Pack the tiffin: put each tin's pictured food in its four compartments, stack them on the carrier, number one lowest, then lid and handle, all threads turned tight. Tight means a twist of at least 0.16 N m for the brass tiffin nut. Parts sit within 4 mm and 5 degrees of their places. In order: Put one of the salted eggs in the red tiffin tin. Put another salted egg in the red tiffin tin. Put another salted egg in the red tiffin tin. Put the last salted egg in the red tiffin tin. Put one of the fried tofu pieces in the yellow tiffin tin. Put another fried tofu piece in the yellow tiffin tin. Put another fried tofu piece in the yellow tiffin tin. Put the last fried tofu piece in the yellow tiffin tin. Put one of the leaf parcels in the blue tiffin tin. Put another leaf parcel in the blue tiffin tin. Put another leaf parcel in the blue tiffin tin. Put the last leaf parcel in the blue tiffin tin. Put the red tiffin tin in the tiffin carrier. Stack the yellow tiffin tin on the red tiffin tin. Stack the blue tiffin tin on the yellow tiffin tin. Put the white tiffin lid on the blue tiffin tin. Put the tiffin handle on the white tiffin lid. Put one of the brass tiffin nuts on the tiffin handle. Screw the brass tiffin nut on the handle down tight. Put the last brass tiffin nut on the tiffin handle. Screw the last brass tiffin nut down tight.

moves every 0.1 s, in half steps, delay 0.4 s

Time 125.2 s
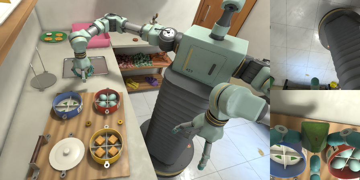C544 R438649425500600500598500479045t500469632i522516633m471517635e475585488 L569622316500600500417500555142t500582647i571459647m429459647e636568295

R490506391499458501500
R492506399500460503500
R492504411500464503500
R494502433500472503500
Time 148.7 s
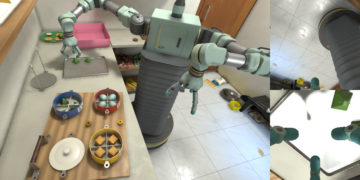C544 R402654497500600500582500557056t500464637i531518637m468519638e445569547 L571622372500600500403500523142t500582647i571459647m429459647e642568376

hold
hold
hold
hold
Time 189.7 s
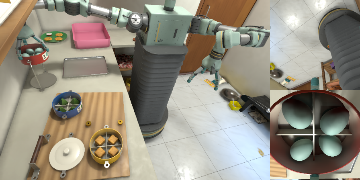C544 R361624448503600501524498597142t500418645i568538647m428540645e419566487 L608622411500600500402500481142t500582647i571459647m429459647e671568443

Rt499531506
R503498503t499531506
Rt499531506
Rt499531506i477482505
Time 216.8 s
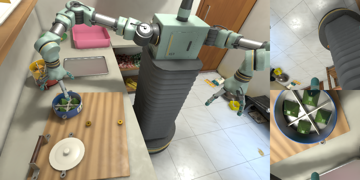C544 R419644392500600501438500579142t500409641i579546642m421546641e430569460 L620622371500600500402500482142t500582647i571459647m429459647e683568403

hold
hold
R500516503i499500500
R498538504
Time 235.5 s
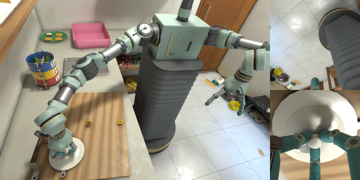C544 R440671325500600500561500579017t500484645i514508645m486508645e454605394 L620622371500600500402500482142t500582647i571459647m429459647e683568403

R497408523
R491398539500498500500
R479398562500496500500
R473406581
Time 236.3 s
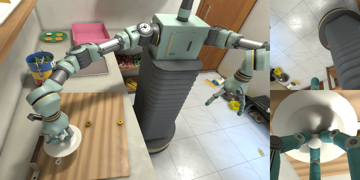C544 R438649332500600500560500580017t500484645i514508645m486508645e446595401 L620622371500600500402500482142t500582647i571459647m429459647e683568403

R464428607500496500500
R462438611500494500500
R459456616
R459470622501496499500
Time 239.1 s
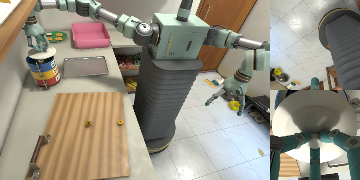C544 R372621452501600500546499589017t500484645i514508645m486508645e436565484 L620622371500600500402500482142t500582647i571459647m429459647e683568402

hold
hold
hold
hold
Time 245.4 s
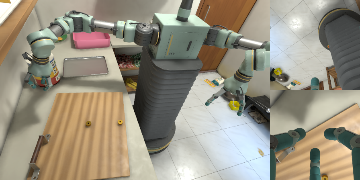C544 R400632383469595497579528554035t500474647i522513647m478513647e429578457 L620622371500600500402500482142t500582647i571459647m429459647e683568403

R559516388487522515500
R559516388486522514500
R559516388484522515500
R558516390484522515500
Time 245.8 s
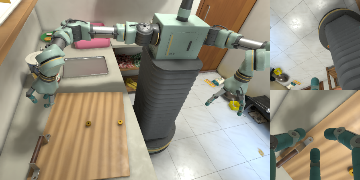C544 R411636360458591496583540538035t500474647i522513647m478513647e431583433 L620622371500600500402500482142t500582647i571459647m429459647e683568403

R555516398486520514500
R549510409487516512500
R537506432490512510500
R527502455493508507500
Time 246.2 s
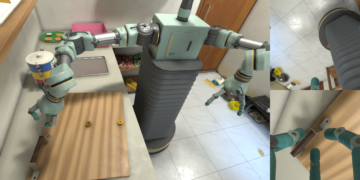C544 R421639339450586494584550522035t500474647i522513647m478513647e439589412 L620622371500600500402500482142t500582647i571459647m429459647e683568403

R513500479
hold
hold
hold
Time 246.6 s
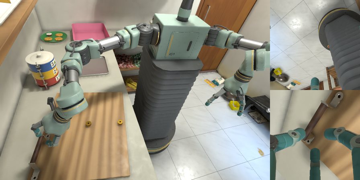C544 R428641324444582494582557511035t500474647i522513647m478513647e448589398 L620622371500600500402500482142t500582647i571459647m429459647e683568403

hold
R493512501t500497500i503502500m497501500e506498492
R482530501499500501500e504500496
R465554501e506506494
R455570499m499501500e510514490
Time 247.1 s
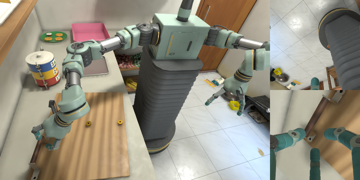C544 R429642323443582494581557510035t500474647i522513647m478513647e449589397 L620622371500600500402500482142t500582647i571459647m429459647e683568403

R453572497e514522489
R459562498e516528488
R466546499e514528489
R473534501e514524486
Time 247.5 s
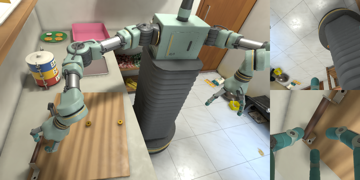C544 R426647323443582493581558510041t500471647i524514647m475514647e449589396 L620622371500600500402500482142t500582647i571459647m429459647e683568403

R482520501
R489508500
hold
hold
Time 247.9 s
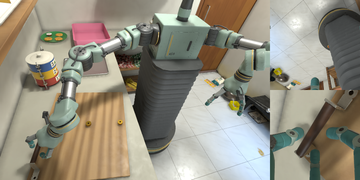C544 R417659322443582493581558510042t500471647i525515647m475514647e451593395 L620622371500600500402500482142t500582647i571459647m429459647e683568403

hold
hold
hold
R501494504
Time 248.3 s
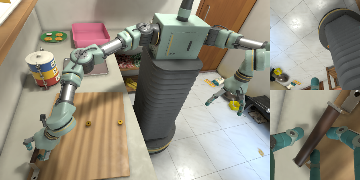C544 R414663321443582493581558510042t500471647i525515647m475515647e452595394 L620622371500600500402500482142t500582647i571459647m429459647e683568403

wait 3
Rt500503501
Rt500504501
hold
Rt500504501
Rt500504501
Rt500504501
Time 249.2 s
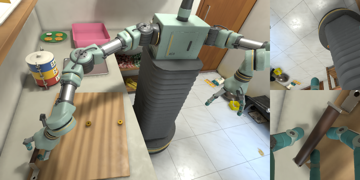C544 R415662322443582493581558510041t500473647i525515647m475515647e452595394 L620622371500600500402500482142t500582647i571459647m429459647e683568403

Rt500504500
Rt500505500
Rt500506499
Rt500506499
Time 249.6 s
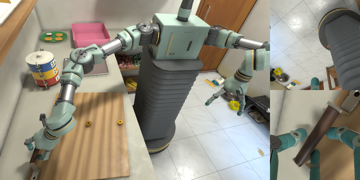C544 R414662322443582493581558510038t500477648i525515647m475515647e452595394 L620622371500600500402500482142t500582647i571459647m429459647e683568403

Rt500507499
hold
Ri500499500
R503496503t500505498i500498500m500498500
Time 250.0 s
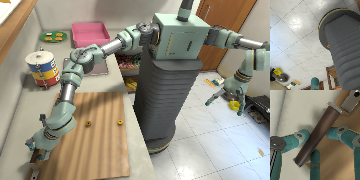C544 R414662322443582493581558510035t500482649i525515647m475515647e452595394 L620622371500600500402500482142t500582647i571459647m429459647e683568403

R503490503
R503480503
R501456504
R500432506
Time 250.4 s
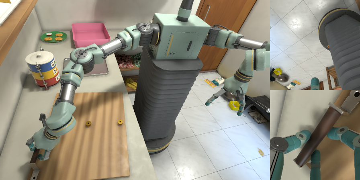C544 R414662322443582493581558510034t500484649i525516647m475516647e452595394 L620622371500600500402500482142t500582647i571459647m429459647e683568403

R497406508
R493394515
R479398533500498500500
R466412554
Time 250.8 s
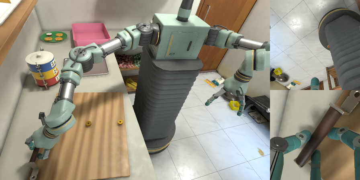C544 R414656322443582493581558510035t500484649i525516647m475516647e451592395 L620622371500600500402500482142t500582647i571459647m429459647e683568403

R447434578500496500500
R437448593500496500500
R428458604500494500500
R427460606500494500500
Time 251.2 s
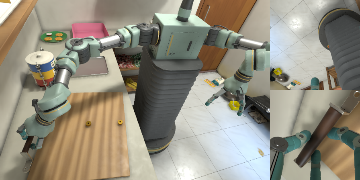C544 R412641325443582493581558510035t500484649i525516647m475516647e447586399 L620622371500600500402500482142t500582647i571459647m429459647e683568403

R427462606500494500500
R427460606500494500500
R427462606500494500500
R427460606500494500500
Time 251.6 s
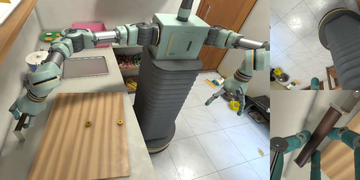C544 R400632342443582491581557513035t500484649i525516647m475516647e437583415 L620622371500600500402500482142t500582647i571459647m429459647e683568403

R427462606499494501500e490516585
R427462606499494501500e490510582
R427464606500494500500e495496579 Le499500499
R427460606501494501500e498474576 Le499500499
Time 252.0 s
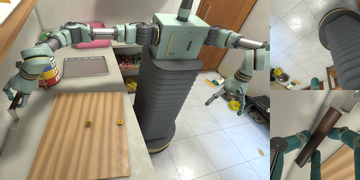C544 R385625363444582488580557516035t500484649i525516647m475516647e430584439 L620622371500600500402500482142t500582647i571459647m429459647e683568403

R427460609501494501500e503464572
R428458604500494503500e505460569
R431462599
R440466588499496501500
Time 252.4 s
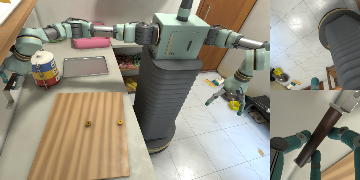C544 R373620379445582486580557519035t500484649i525516647m475516647e429585451 L620622371500600500402500482142t500582647i571459647m429459647e683568403

R456476567
R471482547500496500500
R485488525
hold
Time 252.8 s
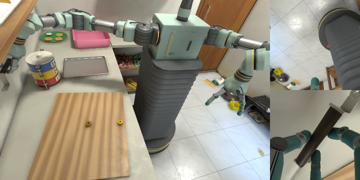C544 R360613398444582484579558522035t500484649i525516647m475516647e430579465 L620622371500600500402500482142t500582647i571459647m429459647e683568403

hold
hold
hold
hold
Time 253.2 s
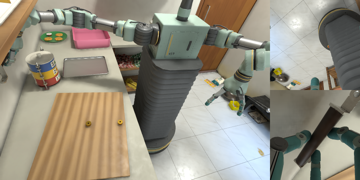C544 R354610405445582483578558523035t500484649i525516647m475516647e430578469 L620622371500600500402500482142t500582647i571459647m429459647e683568403

R501498501
hold
hold
R503496503
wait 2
B496500500
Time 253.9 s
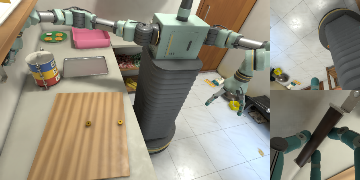C544 R354611405445582483578558523035t500484649i525516647m475516647e430578469 L620622371500600500402500482142t500582647i571459647m429459647e683568403

B486499500
B470498500
B456497500
B445496500
B440496501
B441496501
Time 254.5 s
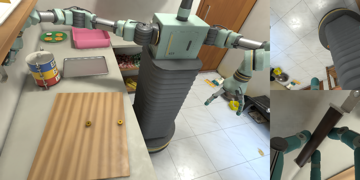C544 R354611407444582484578558524035t500484649i525516647m475516647e430578471 L619623373500600501402500482142t500582647i571459647m429459647e682568405

B448497500
B459497500
B474498500
B489499500
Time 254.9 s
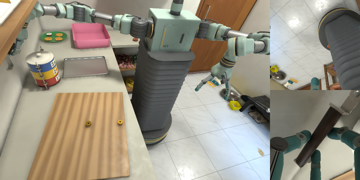C544 R347611435445582483578558523035t500484649i525516647m475516647e423578497 L612621401500600499402500482142t500582647i571459647m429459647e676568431

hold
hold
hold
hold
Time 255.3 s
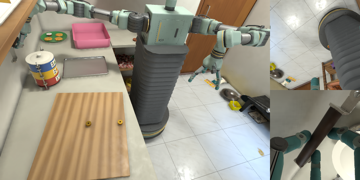C544 R344611446445582483578558523035t500484649i525516647m475516647e420578508 L609621412500600500402500482142t500582647i571459647m429459647e673568442

hold
hold
hold
hold
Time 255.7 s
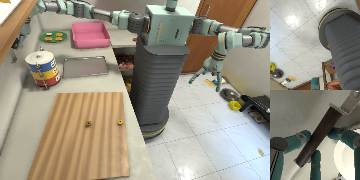C544 R345611444445582484578558524035t500484649i525516647m475516647e420578508 L610622410500600501402500482142t500582647i571459647m429459647e673568442

hold
hold
R504496504
R511496506
